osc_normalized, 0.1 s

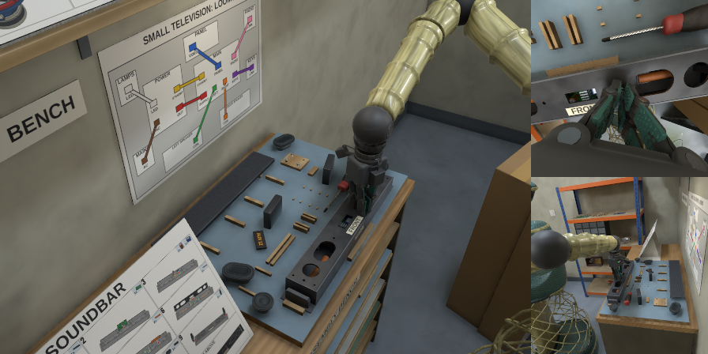R 569 -205 87, 0 0 -100, -76 -65 0, 8. Base. Camera 631 727 897, 15 -77 -62, -98 -18 -1

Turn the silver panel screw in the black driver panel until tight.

[0.016, 0.008, 0.000, 0.000, 0.001, -0.314, 1.00, 0.000, 0.000, 0.000]
